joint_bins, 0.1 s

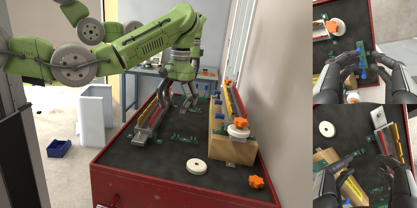R joints -26 6 60 51 111 158 -7, 509 17 1077, 0 1 -100, -82 58 0, 55, tips 19 -36 146, 18 36 146, -18 36 146, -18 -36 146. L joints 23 32 47 29 129 137 -9, 599 420 1088, 0 -1 -100, 40 92 -1, 30, tips 19 23 146, 18 -23 146, -18 -23 146, -18 23 147. Torso joints 841. Base. Camera 465 -571 1315, -3 93 -37, 100 5 5

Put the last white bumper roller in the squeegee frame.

137 118 137 128 129 127 112 112 128 128 128 128 128 128 128 128 128 128 128 128 128 128 128 128 128 128 128 60 128 128 128 128 128 128 128 128 128 128 128 128 128 128 128 128
